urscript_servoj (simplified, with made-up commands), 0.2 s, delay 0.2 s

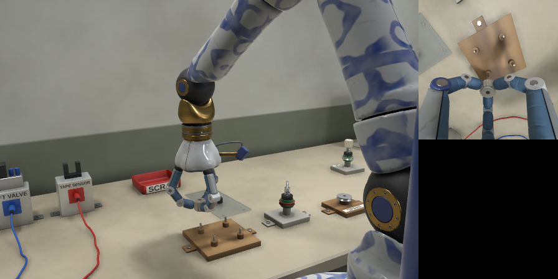R joints 4 21 20 113 -10 47 -103, 462 87 68, 1 0 -100, -56 83 -1, 21, tips 0 -20 132, 16 9 131, -16 8 132. Torso joints 499. Base. Camera -187 387 379, 87 -44 -23, -45 -89 -3
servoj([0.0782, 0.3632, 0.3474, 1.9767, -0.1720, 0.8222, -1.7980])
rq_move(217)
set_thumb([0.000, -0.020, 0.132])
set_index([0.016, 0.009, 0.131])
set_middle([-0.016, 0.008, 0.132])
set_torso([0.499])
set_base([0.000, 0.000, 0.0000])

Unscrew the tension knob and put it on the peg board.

servoj([0.0744, 0.3830, 0.3418, 1.9911, -0.1840, 0.7893, -1.7894])
rq_move(244)
set_thumb([0.000, -0.016, 0.130])
set_index([0.012, 0.006, 0.129])
set_middle([-0.013, 0.007, 0.131])
set_base([0.000, 0.000, -0.0001])
